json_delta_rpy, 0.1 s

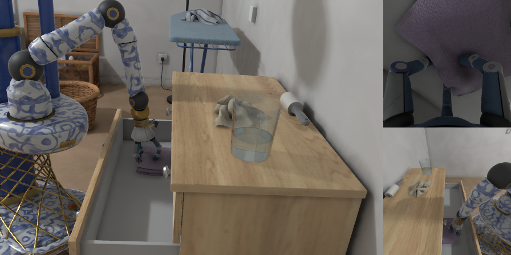R 276 349 19, 8 9 -99, 96 -29 5, 52, tips 0 -36 145, 32 18 144, -26 14 144. Camera 1305 -569 781, -60 69 -41, 73 68 7

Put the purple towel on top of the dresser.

{"arm": {"position": {"x": 0.7, "y": 0.6, "z": 0.3}, "grip": 0.04, "thumb": {"thumb_x": 0.0, "thumb_y": 0.2, "thumb_z": 1.5}, "index": {"index_x": 2.1, "index_y": 2.0, "index_z": 3.4}, "middle": {"middle_x": -3.1, "middle_y": 2.1, "middle_z": 3.5}}}
